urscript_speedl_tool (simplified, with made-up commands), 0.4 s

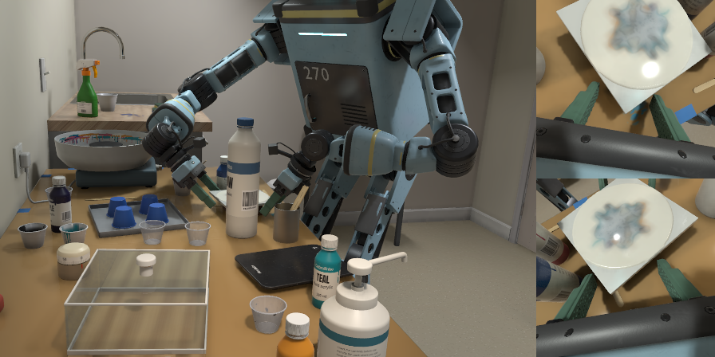R -125 399 1307, 71 70 -8, -12 0 -99, 84. L 27 400 1261, -50 84 21, 37 -1 93, 70. Base. Camera 1117, 1 25 97, 100 -5 0

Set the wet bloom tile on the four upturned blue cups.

right: speedl(in_tool([0.020, 0.005, 0.046, 0.00, 0.00, 0.00]), a=5)
right: rq_move(61)
left: speedl(in_tool([0.022, 0.000, 0.045, 0.00, 0.00, 0.00]), a=5)
left: rq_move(93)
set_base([0.000, 0.000, 0.000])
